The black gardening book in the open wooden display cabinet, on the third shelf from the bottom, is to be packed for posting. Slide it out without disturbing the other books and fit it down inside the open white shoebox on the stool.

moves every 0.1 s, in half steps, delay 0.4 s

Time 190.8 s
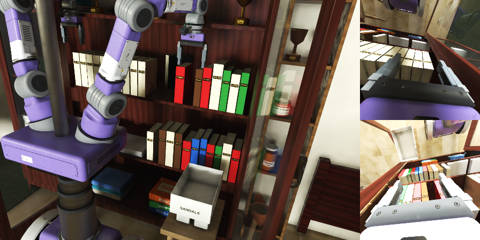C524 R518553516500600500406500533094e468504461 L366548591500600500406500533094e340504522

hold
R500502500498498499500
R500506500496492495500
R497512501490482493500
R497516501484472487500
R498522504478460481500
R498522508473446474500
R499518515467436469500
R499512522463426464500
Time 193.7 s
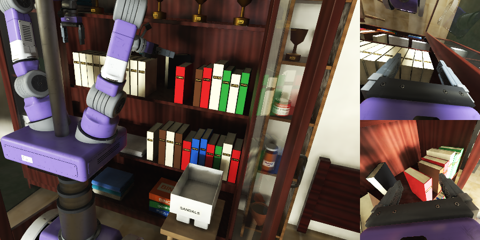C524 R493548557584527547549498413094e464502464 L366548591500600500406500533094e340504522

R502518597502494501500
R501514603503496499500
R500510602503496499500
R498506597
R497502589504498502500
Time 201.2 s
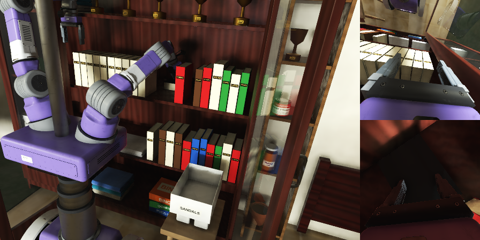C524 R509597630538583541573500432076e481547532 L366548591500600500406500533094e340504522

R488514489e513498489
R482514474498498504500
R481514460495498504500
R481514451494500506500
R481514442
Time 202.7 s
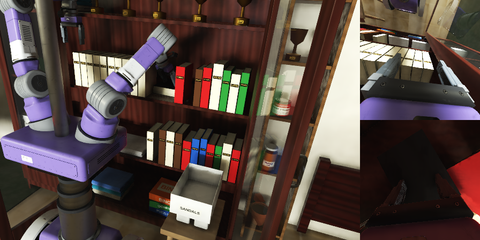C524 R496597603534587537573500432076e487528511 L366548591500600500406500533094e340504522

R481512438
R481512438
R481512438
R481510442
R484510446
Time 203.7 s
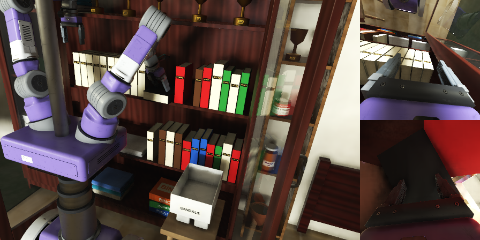C524 R486597574533587536573500432076e482513489 L366548591500600500406500533094e340504522

hold
R501498498
R504488505499502502500
R510482519503502499500
R513486527504502497500
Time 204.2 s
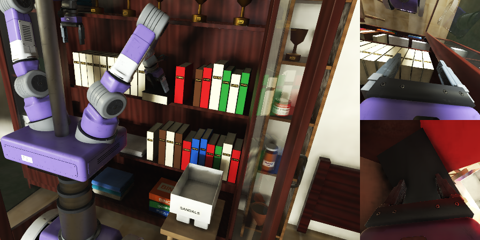C524 R485597572533587536573500432076e480511486 L366548591500600500406500533094e340504522

R512500532505500496500
R512514529505500496500
R508520518
R504520509
R498512499501498498500
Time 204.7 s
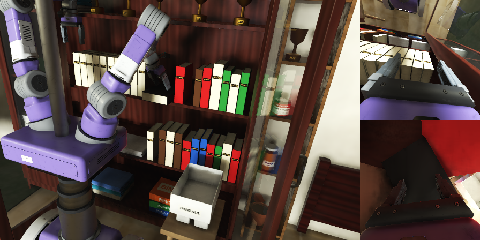C524 R487594576535586537572501431076e481511487 L366548591500600500406500533094e340504522

R496512491500494500500
R492512485499492502500
R491512479498492504500
R491512479498492504500
R493510483498494504500
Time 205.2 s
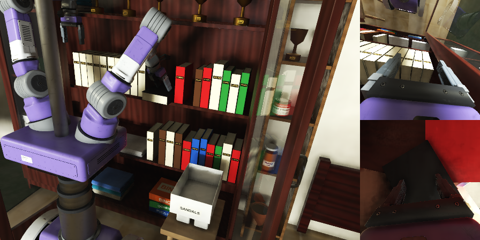C524 R488597579537584539573500432076e482514492 L366548591500600500406500533094e340504522

R496498486
R496484486
R495470484499500502500
R494466478
R491474475
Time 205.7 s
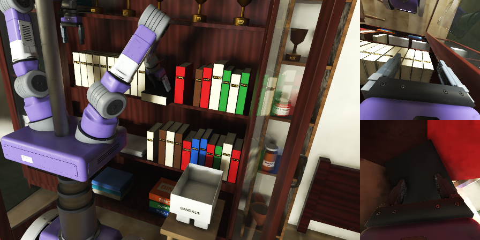C524 R487597576534584542578500437076e481512487 L366548591500600500406500533094e340504522

R492486477500500500500
R494496486
hold
R500500500
hold
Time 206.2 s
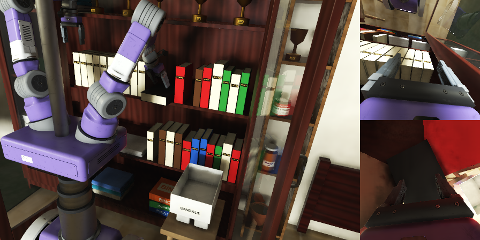C524 R485590570533585541578501437076e477508480 L366548591500600500406500533094e340504522

hold
L500498500
Re507496504 L500492500e500492500
Re510490507 L500486500e500484500
Re510486510 L500480500e500480500
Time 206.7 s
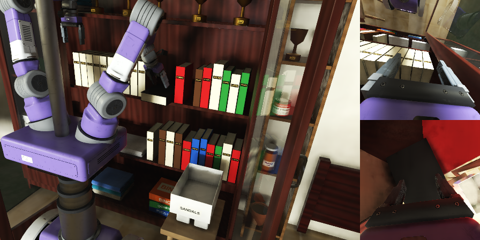C524 R484590569533585541578500437076e475507479 L366548591500600500406500533094e340504522

R500504500e509484512 L500478500e500476500
Re510480515 L500472500e500472500
Re514476517 L500468500e500466500
Re515474519 L500464500e500462500
Re516474520 L500462500e500460500
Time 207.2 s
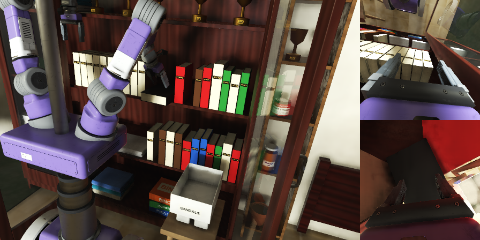C524 R484590569533585541578500437076e477505480 L366545591500600500406500533094e340501522

Re517474523 L500460500e500460500
Re517474523 L500458500e500460500
Re517476523 L500458500e500460500
Re517478523 L500458500e500460500
Re517478523 L500458500e500460500
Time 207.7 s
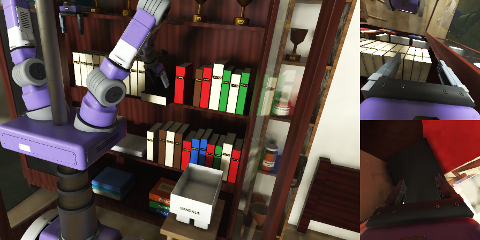C524 R484590569533585541578500437076e480499485 L366535591500600500406500533094e341492522

Re516478525 L500460500e500460500
Re516480525 L500462500e500460500
R500498500e517482523 L500466500e500460500
Re516484520 L500468500e500464500
Re513488518 L500472500e500470500
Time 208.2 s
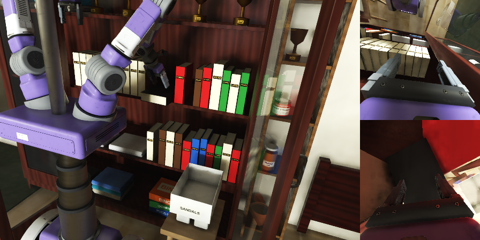C524 R484590569533585541578500437076e485492491 L366523591500600500406500533094e341481522

Re509492514 L500478500e500478500
Re507494508 L500482500e500484500
R500498500 L500486500e500488500
Le500492500
hold
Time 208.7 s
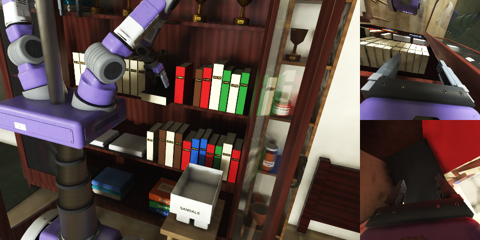C524 R484590569533585541578500437076e489488497 L366515591500600500406500533094e340471522

hold
hold
R498496492502502508500
R495492484506504514500
R495490475506508522500
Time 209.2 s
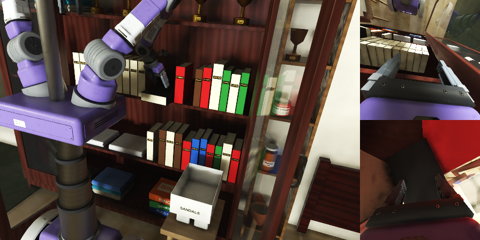C524 R484590569533585541578500437076e491487499 L366512591500600500406500533094e340468522

R495490472507510529500
R496490470510510533500
R494490469509508534500
R494492469509508534500
R494494469511508535503
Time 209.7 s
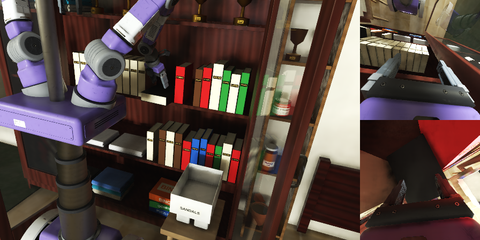C524 R483589565524587543574513434076e490484493 L366512591500600500406500533094e340468522

R494496469511506535500
R495496472512506533506
R495498472513504534500
R495502472515504535509
R495504475516504534500
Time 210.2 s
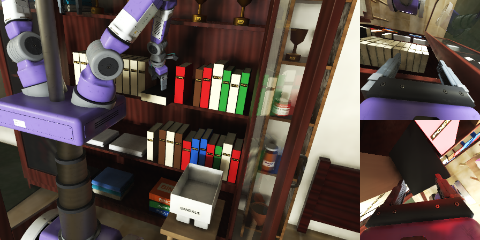C524 R482586557499586551560541431076e488479480 L366512591500600500406500533094e340468522

R495506475517502532503
R495508475520502531500
R496510478523502528503
R497514480527502526500
R499518481528504524503
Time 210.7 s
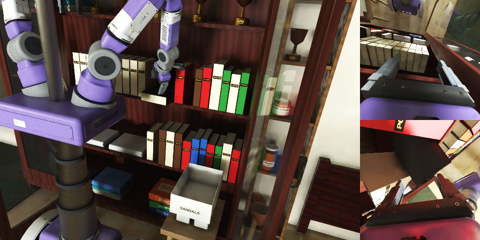C524 R481586550476574563540566437088e489479473 L366512591500600500406500533094e340468522

R499520486530506521500
R499524488532508517500
R500526491532510513500
R499528493533512511500
R497532496531516510500
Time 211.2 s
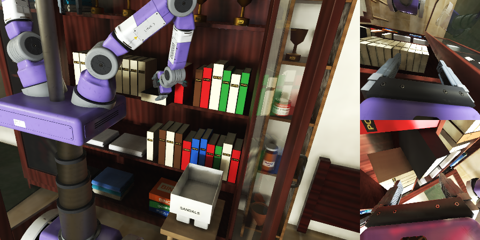C524 R480590544462549578519587455094e501490469 L366512591500600500406500533094e340468522

R498534499530518507500
R499532502528518506500
R498530504524518506500
R496526503518516505500
R496518503514512503500
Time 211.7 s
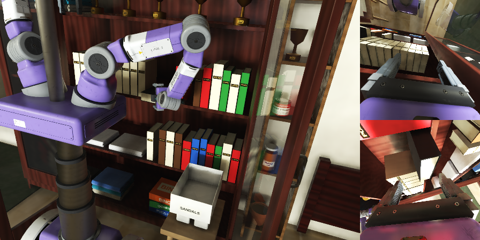C524 R479598542469519593505598482094e516516461 L366512591500600500406500533094e340468522

R499510502
hold
hold
hold
R497500514
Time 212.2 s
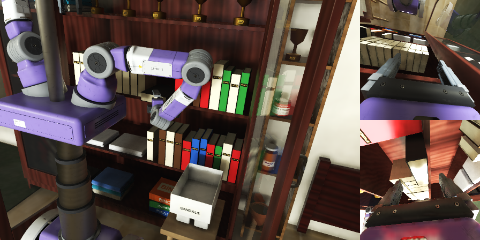C524 R479604543481500598500600500094e520542455 L366512591500600500406500533094e340468522

R495500531
R491500547
R489500553
R487500554
R488500552
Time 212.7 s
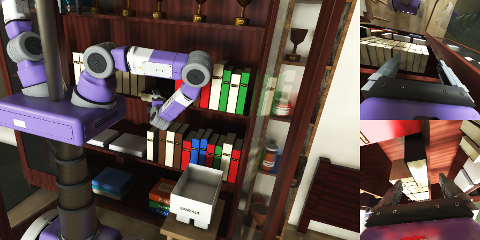C524 R478605545481500598500600500094e520544456 L366512591500600500406500533094e340468522

R490500544
R493500535
R496500525
R497500519
hold
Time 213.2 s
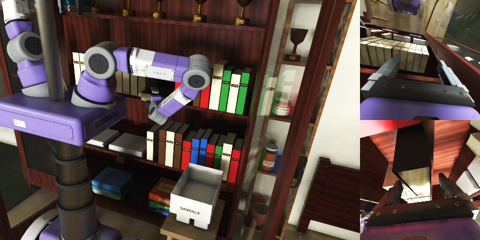C524 R475605559481500598500600500094e521548465 L366512591500600500406500533094e340468522

hold
R500500500
R500500500500500500460e500504491
R500500500500500500460e500504491
R500500500500500500460e500502496
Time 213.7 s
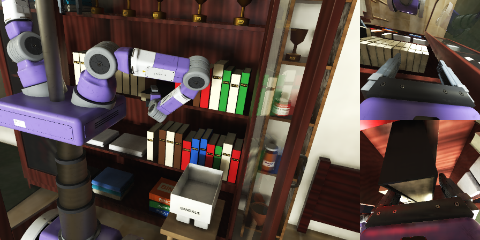C524 R474605564481500598500600500094e521550470 L366512591500600500406500533094e340468522

Re499502502
R500500500500500500460
R500500500500500500460
R500500500500500500460
R500500500500500500490
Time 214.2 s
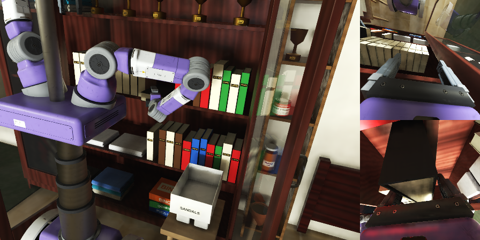C524 R474605564481500598500600500078e521551469 L366512591500600500406500533094e340468522

R500496500500498500490
R499492497500496500490
R499488497500496500500
R497484496502496501500
R498486499503496499500
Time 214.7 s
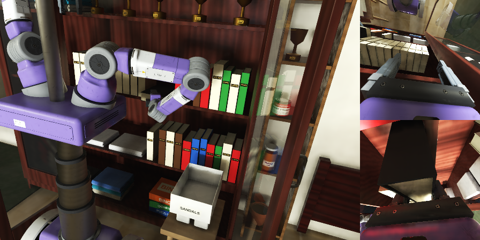C524 R474605564481500598500600500050e521551469 L366512591500600500406500533094e340468522

R500492500
R500494500504500497500
R500496500505500498500
hold
hold
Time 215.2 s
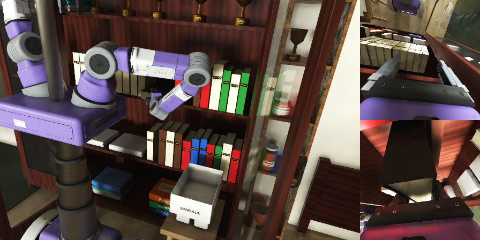C524 R474603564478501597499600498050e521547469 L366512591500600500406500533094e340468522

R497498485
R492498468504498497500
R488496455504494497500
R485496444503494499500
R480498437503496499500
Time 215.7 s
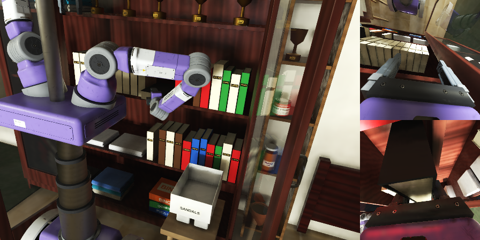C524 R474602563478500597499600500050e521547469 L366512591500600500406500533094e340468522

R477498433
R475498432
R476498430
R477498433
R478498436
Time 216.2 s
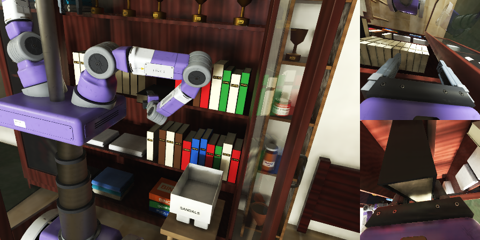C524 R470602549474500597500600500050e521545461 L366512591500600500406500533094e340468522

R482500440500500500500
R491502445
R507508454497500501500
R524514460495500502500
R540518465492500502500
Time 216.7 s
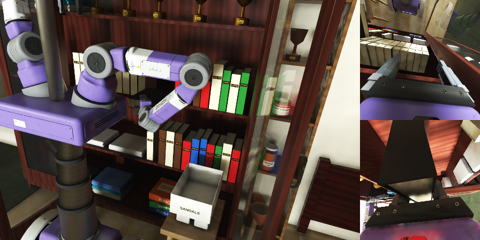C524 R464602531474500597500600500050e519544450 L366512591500600500406500533094e340468522

R548522467492500502500
R557526465489500503500
R565526464489500503500
R572528459486502504500
R576532457486502504500
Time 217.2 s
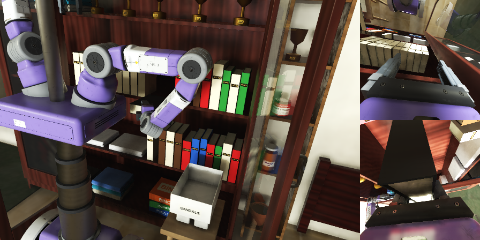C524 R469606519474506596497600493050e517538445 L366512591500600500406500533094e340468522

R580532452486502504500
R584534450486502506500
R583534447484502505500
R581534446484502505500
R580536445484502505500
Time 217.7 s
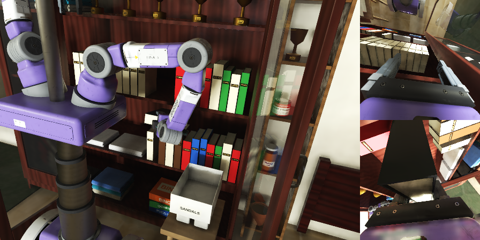C524 R488615508474518595492598479050e517531446 L366512591500600500406500533094e340468522

R578538444484502505500
R573544444484500505500e503532495
R565548447484498505500e503540495
R550548454485500503500
R537548465487500502500
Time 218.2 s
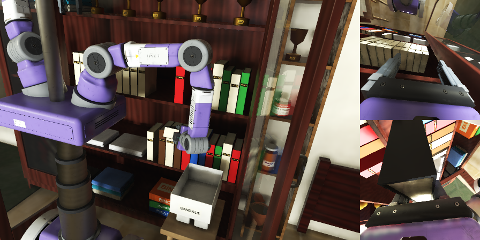C524 R510625492473532591485592463050e517531447 L366512591500600500406500533094e340468522

R525542475492498502500
R515532485496498500500
R507518492
hold
hold
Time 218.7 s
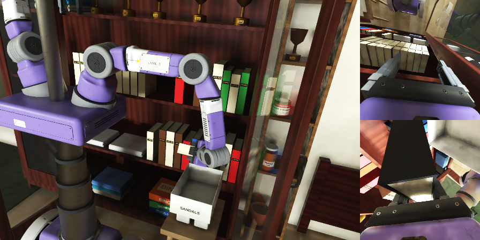C524 R525638480470545584481584449050e518541447 L366512591500600500406500533094e340468522

hold
R504510493500500500500
R508524486
R509542484500498500500
R509556487500498500500
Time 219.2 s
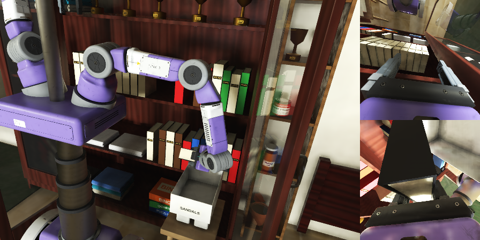C524 R526641478469546583481583447050e518546447 L366512591500600500406500533094e340468522

R506568494
R503572499
R500566504504500497500
R502558505
R502546505505502498500
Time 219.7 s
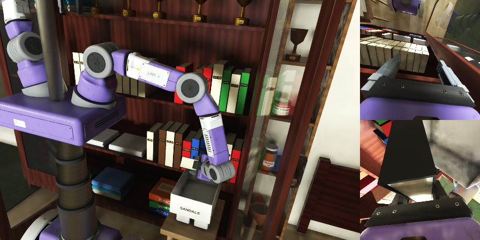C524 R528652475468547582481582446050e517557447 L366512591500600500406500533094e340468522

R502534505
R503526504504500497500
R503520504501500498540
R499512502500500500540
R499502502501500498540
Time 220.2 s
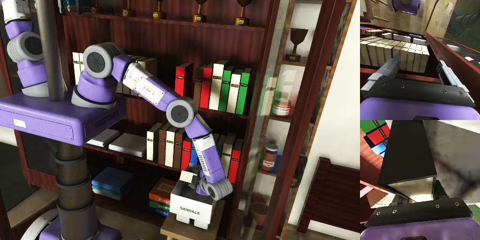C524 R528668476468546583481583447050e510578447 L366512591500600500406500533094e340468522

R499500502503500499540
R500500500502500501529
R500500500
hold
hold
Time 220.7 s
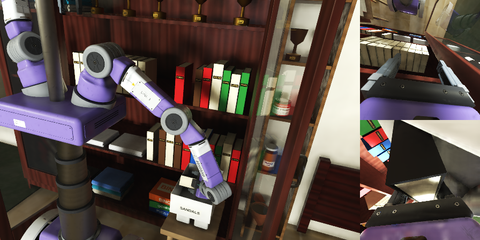C524 R528672477469546583482583448072e506586448 L366512591500600500406500533094e340468522

R500500500498500499500
R500506500493502501500
R500510500487502502500
R500514500482502504500
R500518500479502505500
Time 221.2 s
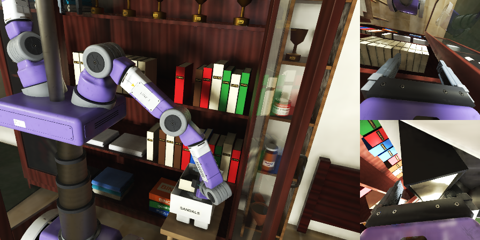C524 R528672477468545584482584448094e505587448 L366512591500600500406500533094e340468522

R500518500479504505500
R500518500480504503500
R501518498478502504500
R500520500478502504500
R499518497478502504500
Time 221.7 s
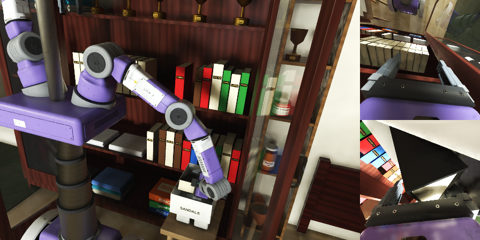C524 R528676477469555577478575438094e509582450 L366512591500600500406500533094e340468522

R498518495479502505500e509486514
R499512493479502505500
R497506489478502504500
R496500486478502502500
R496496486478502502500
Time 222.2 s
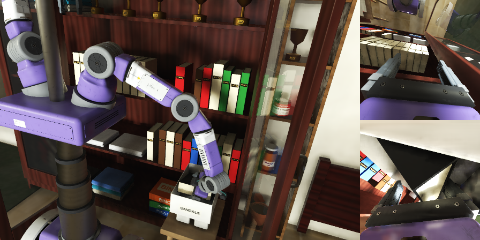C524 R528681477468568566474560425094e513577455 L366512591500600500406500533094e340468522

R495496488480500503500
R496498491482500504500
R498498495487500502500
R501498498
hold
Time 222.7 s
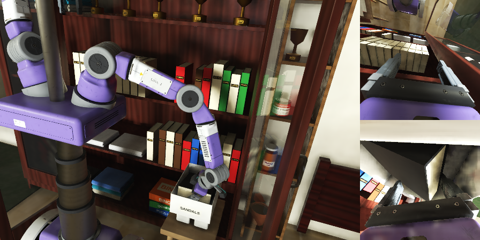C524 R527682474467579552470544415094e516570460 L366512591500600500406500533094e340468522

hold
R503490495
R507478492
R510472490
R510468490
